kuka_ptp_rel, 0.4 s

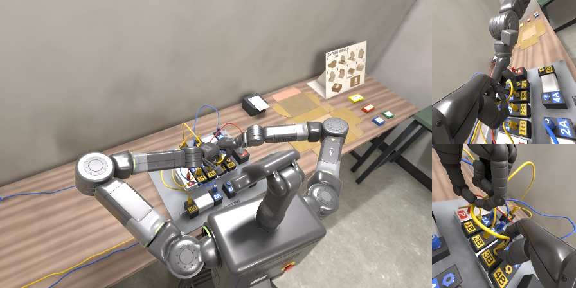R joints 99 51 -108 117 72 -36 39, 444 -92 914, -8 19 -98, 78 63 6, 7, tips 15 34 124, 24 55 125, 5 58 126, -10 42 56, -22 42 51. L joints 113 34 -110 127 56 -40 60, 392 -22 989, 11 -16 -98, -58 79 -19, 0, tips 18 -39 107, 19 -53 109, 6 -45 63, -10 -43 56, -22 -42 51. Torso joints 275. Base. Camera -171 291 1863, 56 -32 -76, -39 -92 10

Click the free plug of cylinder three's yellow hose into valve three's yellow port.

R: PTP_REL {A1 -0.90, A2 -0.51, A3 -0.17, A4 0.11, A5 -2.90, A6 -0.33, A7 1.64}
R: GRIP(0.0)
